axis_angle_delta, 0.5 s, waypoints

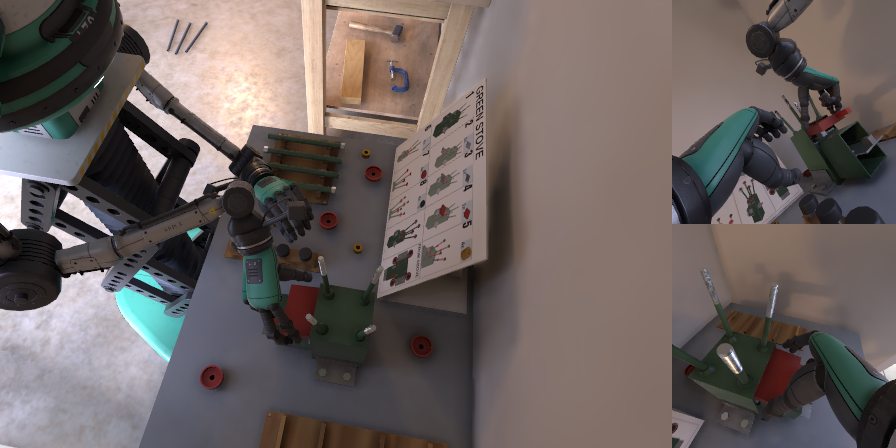R 419 -212 151, 51 0 -86, -3 -100 -1, 96, tips 16 -10 124, 24 104 125, 6 104 125, -10 40 66, -22 39 59. L 370 -61 127, 64 -65 -42, -29 30 -91, 60, tips 15 -9 124, 21 -85 125, 4 -85 125, -12 -85 122, -27 -87 110. Base. Camera 511 -445 883, -7 49 -87, 99 17 2

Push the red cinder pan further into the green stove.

right position: -6.9 2.3 0.6; thumb: 0.0 0.1 0.0; index: 0.0 -0.1 0.0; middle: 0.0 0.0 0.0; ring: 0.0 0.1 -0.1; little: 0.0 0.1 0.0
left position: 0.0 0.0 0.0; gripper: 6.0; thumb: 0.0 0.1 0.0; index: 0.0 0.0 0.0; middle: 0.0 -0.1 0.0; ring: 0.0 0.0 0.0; little: 0.0 0.0 0.0
base: 0.0 0.0 0.0
